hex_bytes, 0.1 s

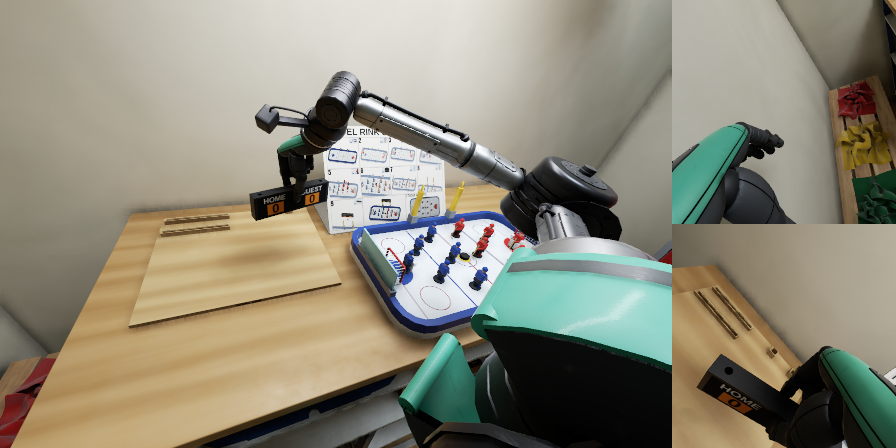R -65 250 475, -1 100 1, -59 -2 81, 8, tips 16 29 124, 16 60 126, 7 44 63, -10 41 56, -22 42 51. L -503 205 -245, 0 100 0, 71 0 -70, 96, tips 15 12 123, 21 -106 124, 4 -106 125, -13 -107 122, -28 -104 102. Base. Head -46 29. Camera 438, 6 56 82, 99 -10 0

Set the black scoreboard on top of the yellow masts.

6EA7D07858007F282CFFF80080080080080080080180E7F28058167F8800800800800800800800800800000800800800800800800800800800800800800800800800800800800800800
